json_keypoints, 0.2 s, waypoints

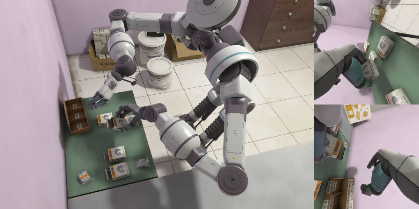R 722 18 1025, 72 -19 -66, 42 88 20, 43, tips 19 14 150, 21 102 151, 8 54 93. L 602 105 917, 73 -1 -68, 2 100 1, 62, tips 21 -17 153, 30 -99 154, 6 -99 154. Base. Camera 727 979 2036, -23 -63 -74, -95 31 3
{"right": {"points": [635.5, 41.4, 1104.7, 708.9, -9.9, 1018.7, 735.7, 46.3, 1031.5], "thumb": [18.9, 14.0, 149.8], "index": [21.4, 101.9, 151.4], "middle": [8.5, 54.0, 92.6]}, "left": {"points": [513.9, 105.8, 998.9, 602.4, 145.8, 917.4, 600.7, 63.7, 916.5], "thumb": [21.1, -16.5, 152.9], "index": [30.2, -98.7, 154.4], "middle": [5.6, -99.5, 154.2]}, "base": [0.0, 0.0, 0.000]}

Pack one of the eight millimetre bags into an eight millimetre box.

{"right": {"points": [684.0, 42.6, 1101.1, 730.9, -6.8, 997.4, 768.7, 42.0, 1010.4], "thumb": [19.3, 14.8, 149.7], "middle": [8.5, 54.0, 92.7]}, "left": {"points": [511.1, 126.2, 994.4, 571.6, 158.3, 890.2, 569.0, 90.8, 889.8], "thumb": [21.5, -29.5, 151.5], "index": [30.1, -90.1, 153.7], "middle": [5.7, -94.8, 153.5]}, "base": [0.1, 0.0, 0.000]}
